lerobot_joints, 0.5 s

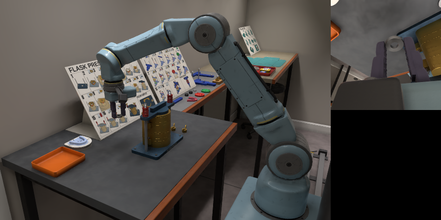R joints -11 31 -3 82 -21 79 6, 610 92 127, 0 0 -100, -35 -94 0, 25. Torso joints 423. Camera 4 786 483, 47 -81 -35, -86 -51 0
{"j1.pos": -11.4, "j2.pos": 31.4, "j3.pos": -3.0, "j4.pos": 81.8, "j5.pos": -20.6, "j6.pos": 78.8, "j7.pos": 6.1, "grip.pos": 34, "t1.pos": 423.2}

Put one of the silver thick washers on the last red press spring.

{"j1.pos": -14.0, "j2.pos": 16.2, "j3.pos": -3.0, "j4.pos": 91.8, "j5.pos": -23.9, "j6.pos": 85.6, "j7.pos": 6.2, "grip.pos": 0, "t1.pos": 423.2}
